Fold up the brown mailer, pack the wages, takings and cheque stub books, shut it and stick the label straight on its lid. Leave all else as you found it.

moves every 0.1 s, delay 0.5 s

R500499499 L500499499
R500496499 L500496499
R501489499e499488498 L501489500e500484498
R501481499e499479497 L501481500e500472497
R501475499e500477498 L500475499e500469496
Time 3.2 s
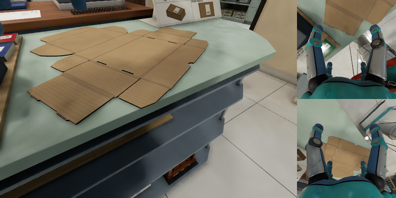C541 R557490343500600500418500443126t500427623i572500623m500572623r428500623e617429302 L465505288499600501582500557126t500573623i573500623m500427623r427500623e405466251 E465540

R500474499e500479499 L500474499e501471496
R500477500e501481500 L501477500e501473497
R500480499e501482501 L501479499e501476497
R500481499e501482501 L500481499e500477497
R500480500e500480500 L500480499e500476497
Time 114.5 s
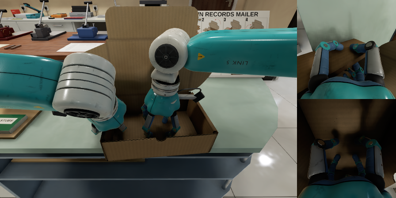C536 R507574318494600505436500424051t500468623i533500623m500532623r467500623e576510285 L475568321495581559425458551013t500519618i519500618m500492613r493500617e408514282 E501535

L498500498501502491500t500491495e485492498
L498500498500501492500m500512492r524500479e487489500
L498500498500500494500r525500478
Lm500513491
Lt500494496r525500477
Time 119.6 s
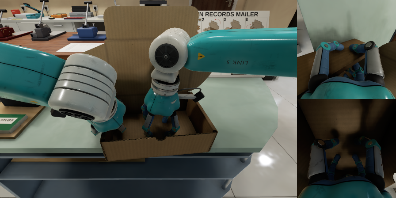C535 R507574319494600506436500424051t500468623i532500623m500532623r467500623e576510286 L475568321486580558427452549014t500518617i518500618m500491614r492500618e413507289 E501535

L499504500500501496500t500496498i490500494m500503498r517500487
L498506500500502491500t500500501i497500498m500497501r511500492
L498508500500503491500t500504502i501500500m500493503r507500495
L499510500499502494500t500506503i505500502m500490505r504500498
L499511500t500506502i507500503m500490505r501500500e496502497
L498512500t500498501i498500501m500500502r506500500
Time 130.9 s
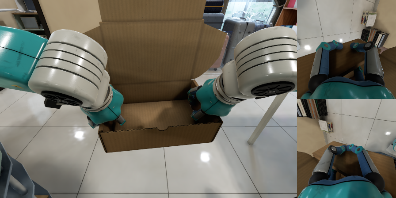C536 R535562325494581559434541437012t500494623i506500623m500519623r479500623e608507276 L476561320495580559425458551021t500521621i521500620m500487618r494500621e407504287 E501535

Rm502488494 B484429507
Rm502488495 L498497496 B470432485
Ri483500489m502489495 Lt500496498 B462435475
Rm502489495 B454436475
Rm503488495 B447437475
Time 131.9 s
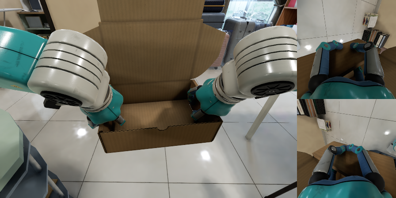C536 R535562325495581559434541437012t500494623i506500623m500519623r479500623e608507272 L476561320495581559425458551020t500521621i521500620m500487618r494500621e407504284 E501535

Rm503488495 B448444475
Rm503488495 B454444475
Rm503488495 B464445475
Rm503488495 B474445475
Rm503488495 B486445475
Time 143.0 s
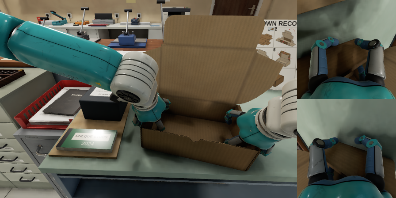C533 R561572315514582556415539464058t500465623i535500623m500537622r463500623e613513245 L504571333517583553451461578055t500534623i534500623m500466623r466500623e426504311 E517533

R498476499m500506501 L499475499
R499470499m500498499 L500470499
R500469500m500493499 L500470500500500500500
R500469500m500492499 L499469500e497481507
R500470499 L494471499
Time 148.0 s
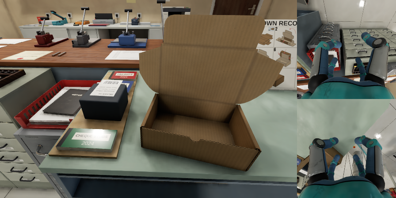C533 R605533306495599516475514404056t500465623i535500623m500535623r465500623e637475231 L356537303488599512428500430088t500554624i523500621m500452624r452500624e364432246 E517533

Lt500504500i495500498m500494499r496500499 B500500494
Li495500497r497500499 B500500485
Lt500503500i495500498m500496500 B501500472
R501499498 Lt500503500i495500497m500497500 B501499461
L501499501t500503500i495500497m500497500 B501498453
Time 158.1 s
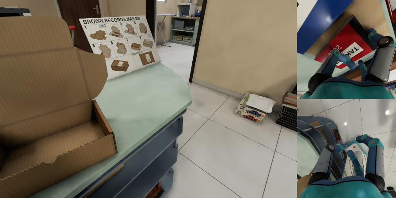C533 R605533306495599516475514404010t500488623i539500623m500512623r403500607e637475231 L331573323488599512429500430126t500564622i483500587m500424621r441500623e360469271 E517533

L496499504
L492499508
L494499506
hold
hold
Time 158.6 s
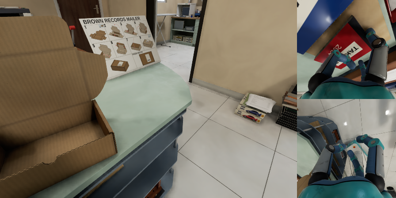C533 R605533306495599516475514404010t500488623i539500623m500512623r403500607e637475231 L331573323488599512429500430126t500564625i483500587m500424621r441500623e360468272 E517533

Lt500502500m500494497
Lt500496503m500486491
Lt500490505m500483489
Lt500488505m500488492
Lt500494503m500499500
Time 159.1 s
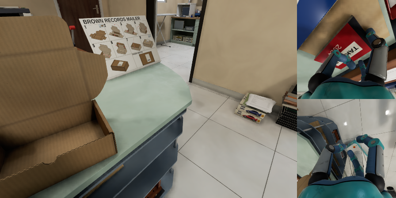C533 R605533306495599516475514404010t500488623i539500623m500512623r403500607e637475231 L329573326488599512429500430126t500564625i483500587m500424621r441500623e360471273 E517533

Lt500505499m500506504
Lt500517493m500507505
Lt500526487
Lt500525486
Lt500511494
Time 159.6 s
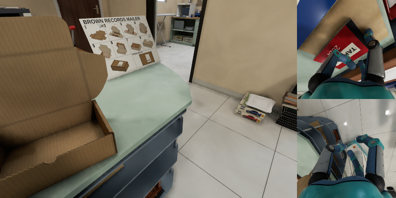C533 R605533306495599516475514404010t500488623i539500623m500512623r403500607e637475231 L328573325487598512429499430126t500560629i483500587m500408612r441500623e360470273 E517533

Lt500493504
Lt500486508
L499497499t500488506
L500488499t500493503
L501477498
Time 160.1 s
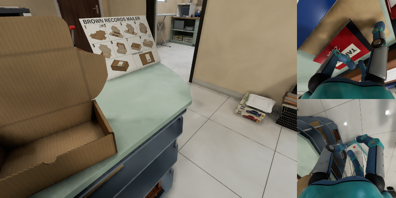C533 R605533306495599516475514404010t500488623i539500623m500512623r403500607e637475231 L329573326488599512429500430126t500588616i483500587m500415617r441500623e360471273 E517533

L503466496
L505460495
L506458494t500501500
L506460494499502500500
L502470499498511500500
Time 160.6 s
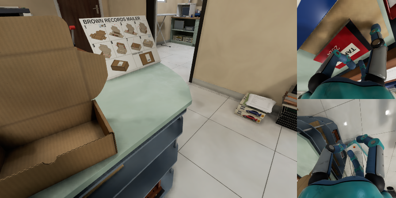C533 R605533306495599515475514404010t500488623i539500623m500512623r403500607e637475231 L329568325488599512429500430126t500573623i483500587m500415617r441500623e360467271 E517533

L498480504496521501500
L497489506495527501500
L498492505495529500500
L498494503495530500500
L498495502496530500500t500499500
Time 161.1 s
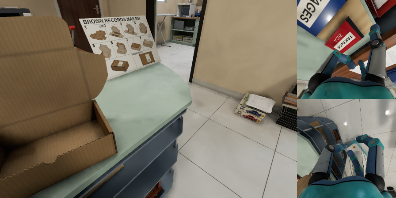C533 R605533306495599516475514404010t500488623i539500623m500512623r403500607e637475231 L331549323488599512426499432126t500574623i483500587m500415617r441500623e359452263 E517533

L499496502496529500500
L498497502496529500500
L498498502496530500500
L499499501497530499500
L499500501497530499500t500501500
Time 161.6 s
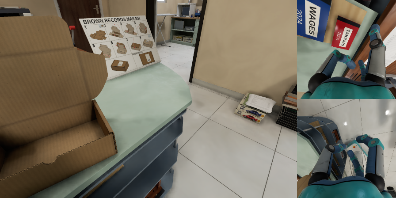C533 R605533306495599516475514404010t500488623i539500623m500512623r403500607e637475231 L330544325493599508403494478126t500574623i483500587m500415617r441500623e359454265 E517533

L499501501497530499500
L499503501498530498500
L500504500498527498500
L500502500499517499500
hold
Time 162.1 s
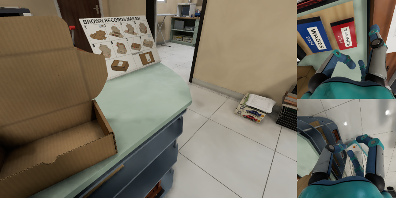C533 R605533306495599516475514404010t500488623i539500623m500512623r403500607e637475231 L330544326497600503406496534126t500573623i483500587m500415617r441500623e360457267 E517533

L500499499500501500500t500499500
hold
Li500500501
Li507500513m500502501r494500500
Li541500537m500506504r484500497
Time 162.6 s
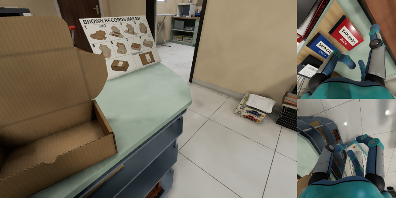C533 R605533306495599516475514404010t500488623i539500623m500512623r403500607e637475231 L329545327500600500429500571126t500574623i483500587m500415617r441500623e360460269 E517533

Li582500535m500510505r472500491
Li596500512m500510505r473500488
Li573500491r481500490
Li539500485m500504502
Li516500490r495500496
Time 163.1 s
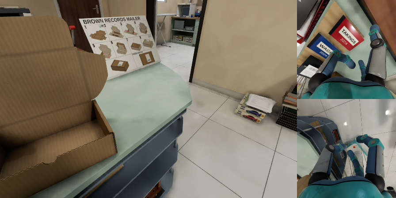C533 R605533306495599516475514404010t500488623i539500623m500512623r403500607e637475231 L330546327500600500430500571126t500573623i487500595m500416617r437500623e360460269 E517533

Li508500494r497500497
L500501500t500495500i507500494m500505500
L501516500t500487500m500512500e502507507
L502532500500501500500m500512500
L502537501t500490500m500510500
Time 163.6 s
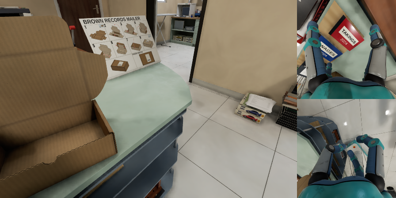C533 R605533306495599516475514404010t500488623i539500623m500512623r403500607e637475231 L330546327500600500430500571126t500573623i590500614m500427623r406500611e360460269 E517533

L500538499t500501501i501500499m500503501
L500534499t500495501i499500501m500511501r501500501
L500531499t500501499i501500499m500502499r499500500
L500524500t500498499m500500499
L500516500m500501499
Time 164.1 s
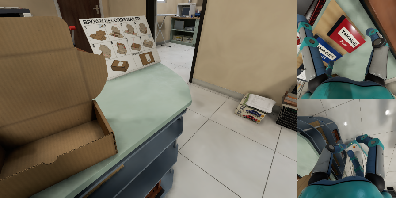C533 R605533306495599516475514404010t500488623i539500623m500512623r403500607e637475230 L330557327500600500430500572106t500560623i595500610m500440623r404500608e361466273 E517533

L500508499t500498500i502500498m500498500
Lm500498500
hold
Lm500498500
Lt500496500m500504500
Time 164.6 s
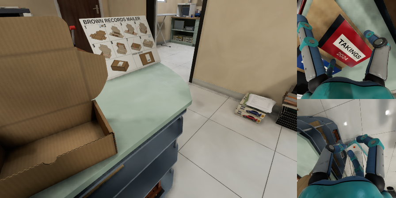C533 R605533306495599516475514404010t500488623i539500623m500512623r403500607e637475231 L330572327500600500430500572101t500559623i595500610m500444623r403500608e363478277 E517533

Lt500488500m500512500
hold
Lt500491499
Lt500503500m500505500r501500501
Lt500496500i499500500m500515499r503500502
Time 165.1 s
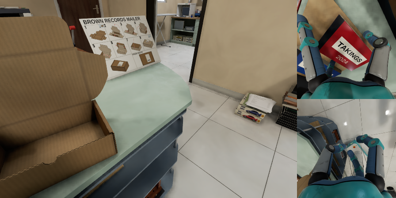C533 R605533306495599516475514404010t500488623i539500623m500512623r403500607e637475231 L330573327500600500430500572099t500557624i595500610m500444623r403500608e363479277 E517533

Lt500488499i497500503m500525497r505500505
Lt500484499i495500504m500526497r505500504
Lt500481498i495500504m500527496r505500504
Li495500504m500527495r505500504
Lt500481497i496500503r505500504
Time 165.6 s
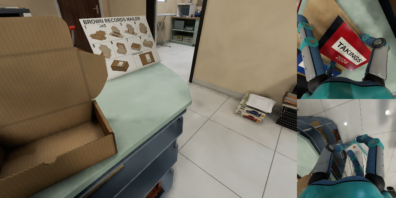C533 R605533306495599516475514404010t500488623i539500623m500512623r403500607e637475231 L330573327500600500430501572088t500550623i595500610m500449623r404500608e363479277 E517533

Li497500502r506500504
hold
L499499500t500482498m500528495r504500503
L499494500i498500501r505500503
L500488500r503500502
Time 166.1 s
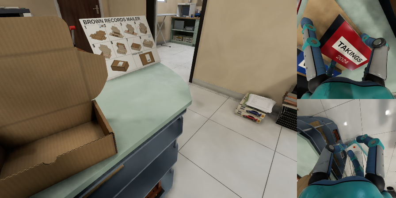C533 R605533306495599516475514404010t500488623i539500623m500512623r403500607e637475231 L330574327500600500430500572084t500550623i587500616m500452623r411500614e363478277 E517533

L500476500i497500501r501500500
L500466499i497500502r501500500
L500456499i496500502
L502450498i496500502r503500501
L506450492i498500501r504500502
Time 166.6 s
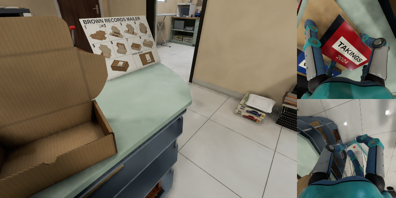C533 R605533306495599515475514404010t500488623i539500623m500512623r403500607e637475231 L330572327500600500430500572084t500549623i584500618m500452623r418500619e362477277 E517533

L512455483i498500501r504500502
L521468473
L528480464
L532488459
L533492458e506471470
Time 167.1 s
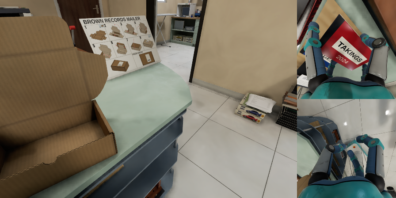C533 R605533306495599515475514404010t500488623i539500623m500512623r403500607e637475231 L331551326500600500430500572084t500549623i579500621m500452623r421500620e360459269 E517533

L533494458e507475472
L531495462
L519497477
L507499492
hold
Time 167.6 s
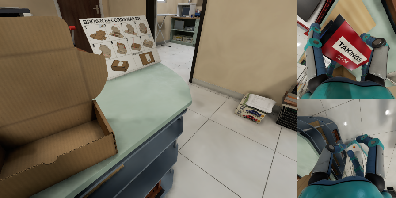C533 R605533306495599515475514404010t500488623i539500623m500512623r403500607e637475231 L346538307499600500430499572084t500550623i577500621m500452623r424500622e361439252 E517533

hold
B500500501
B500500508
B500500523
R499498500 L499499498 B500500541
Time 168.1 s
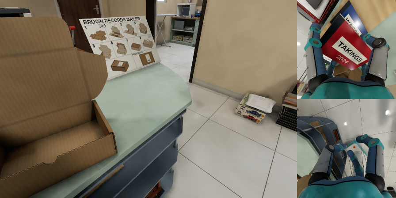C533 R605533306495599515475514404010t500488623i539500623m500512623r403500607e637475231 L355537296500600500430500572084t500550623i577500621m500452623r424500622e364433246 E517533

B500501554
R499499501 L499499499 B500503561
B500504568
L500498499500499500500 B501505569
B501507563
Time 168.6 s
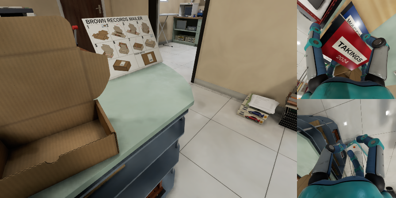C533 R605533306495599516475514404010t500488623i539500623m500512623r403500607e637475231 L355537296500600500430500572084t500550623i577500621m500452623r424500622e364433246 E517533

L500499501 B500509555
B500510542
B500512528
L501499501 B500513511
R501499499 L502499502
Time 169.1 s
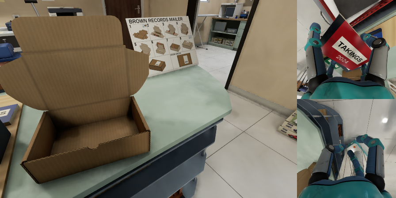C533 R604533306495599516475514404010t500488623i539500623m500512623r403500607e636475235 L355537296500600500430500571084t500550623i577500621m500452623r424500622e363433243 E517533

R501498497
L499498498500501500500
hold
hold
L500498500
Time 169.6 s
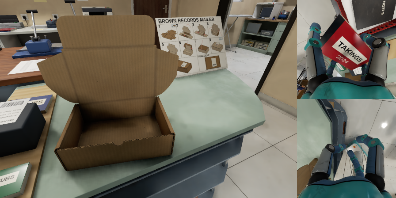C533 R604533306495599515475514404010t500488623i539500623m500512623r403500607e637475230 L355538296500600500430500571084t500550623i577500621m500452623r424500622e364433245 E517533

hold
hold
hold
L525500502500501500500 B500500500
L550502505500502500500
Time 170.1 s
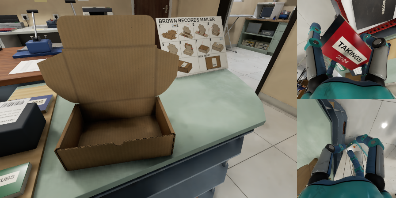C533 R605533306495599516475514404010t500488623i539500623m500512623r403500607e637475231 L355537296500600500430500572084t500550623i577500621m500452623r424500622e364433246 E517533

L559502506500504500500
L558502506500506500500
L557503506500507500500
L558503507500507499500
L557503510500507499500
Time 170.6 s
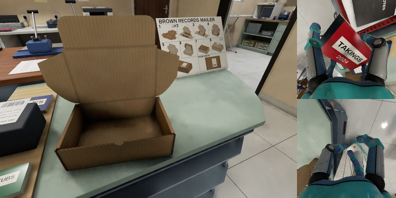C533 R605533306495599516475514404010t500488623i539500623m500512623r403500607e637475231 L366538298500600500432500573084t500550623i577500621m500452623r424500622e364432248 E517533

L555503513500507500500
L555503514500508500500
L556503513500508500500
L557503509500508500500e511546545
L556503505500508499500
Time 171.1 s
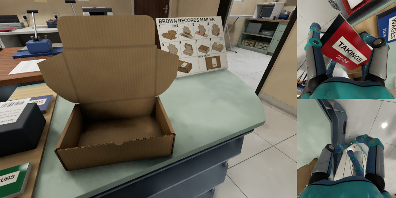C533 R605533306495599516475514404010t500488623i539500623m500512623r403500607e637475231 L398540303500600500442500581084t500550623i577500621m500452623r424500622e361442258 E517533

L557503501500508499500
L557504500500509500500
L557504504500510500500
L557504507500510500500
L558504509500510500500e552524536
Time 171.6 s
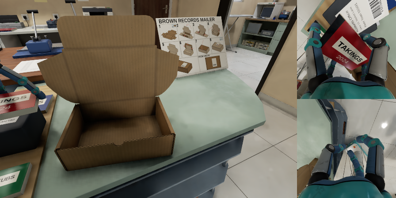C533 R605533306495599516475514404010t500488623i539500623m500512623r403500607e637475231 L429543309500600500454500589084t500550623i577500621m500452623r424500622e365467282 E517533

L557505510500511500500
L556506512500511499500
L552508512501509499500
L532516509501506500500
L511525504
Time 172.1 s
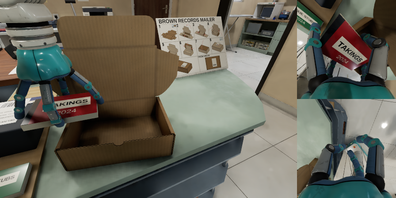C533 R605533306495599516475514404010t500488623i539500623m500512623r403500607e637475231 L461546312500600500471500596084t500550623i577500621m500452623r424500622e389487304 E517533

L500533501500500499500
L499535499
L500535499
L500532499
L499525499
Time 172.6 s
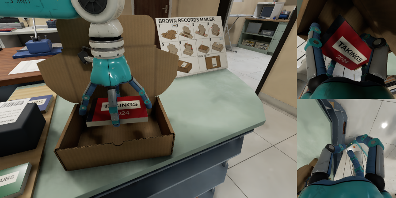C533 R605533306495599516475514404010t500488623i539500623m500512623r403500607e637475231 L482555318499600500484500599084t500550623i577500621m500452623r424500622e410495311 E517533

L500516499
L500507499
hold
hold
hold
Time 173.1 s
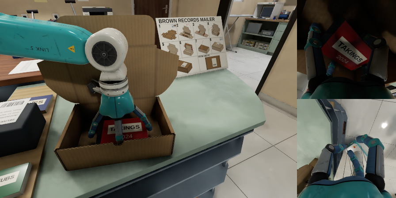C533 R605533306495599515475514404010t500488623i539500623m500512623r403500607e637475231 L482573318500600500484500599084t500550623i577500621m500452623r424500622e412505308 E517533

L500499500500500500500
hold
hold
hold
hold
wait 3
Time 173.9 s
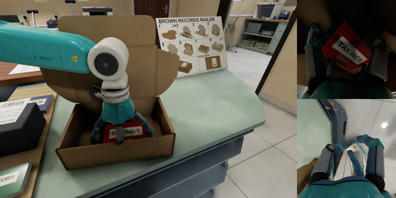C533 R605533306495599516475514404010t500488623i539500623m500512623r403500607e637475231 L482575318500600501484499599084t500550623i577500621m500452623r424500622e412505308 E517533

Lt500484498m500523496
Lt500493500m500510500
Lt500501500m500499500
Lt500502500m500498500
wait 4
L500498499
L499488499499500500500
L499474499
L499461499
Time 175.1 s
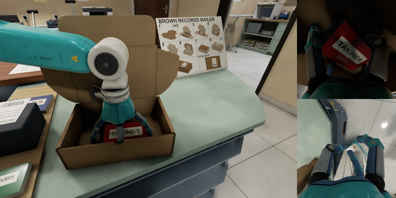C533 R605533306495599516475514404010t500488623i539500623m500512623r403500607e637475231 L482575318500600501484499599089t500552623i577500621m500450623r424500622e412505308 E517533

L500452499t500501500i508500495m500495500r491500495
L500449500i511500493r488500493
L500449500i511500493r486500491
L500466500t500501500i512500492r489500492
L500486500r491500494
Lt500501500i506500495
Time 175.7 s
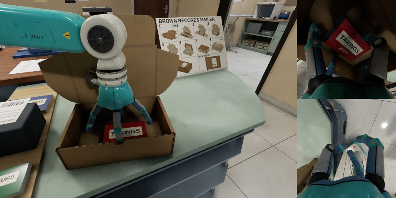C533 R605533306495599516475514404010t500488623i539500623m500512623r403500607e637475231 L482560318500600500484500599090t500553623i579500621m500449623r422500621e410498310 E517533

Lr496500497
L498499498t500503499i502500498m500497500
L481497491t500510499m500490500
L460495483t500510500
L447494481
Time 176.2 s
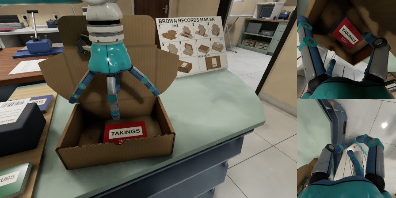C533 R605533306495599515475514404010t500488623i539500623m500512623r403500607e637475231 L482545318500600500484500599095t500554623i594500610m500445623r406500610e410491312 E517533

L444493483
L444494489499499501500
L444495495499498501500
L443495500500498500500e456466462
L443495504500498500500
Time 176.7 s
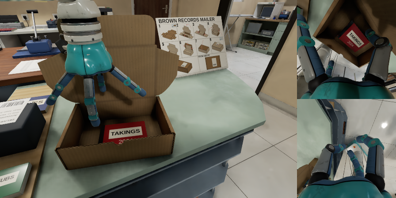C533 R605533306495599515475514404010t500488623i539500623m500512623r403500607e637475231 L467544313501600500484500599115t500564623i596500609m500436623r404500608e395488307 E517533

L444496508500498500500
L445497511500498500500
L446498518500497500500
L449498525
L453500532500498500500
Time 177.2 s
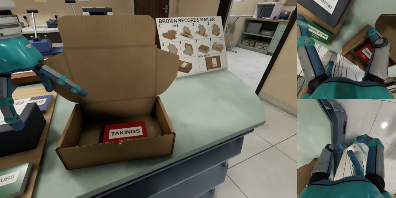C533 R605533306495599515475514404010t500488623i539500623m500512623r403500607e637475231 L436542311500600500481500598116t500565623i596500609m500436623r404500608e369472287 E517533

L455501536500497500500
L459503540500497500500
L463504543500498501500
L467508545500497501500
L471512545501496500500
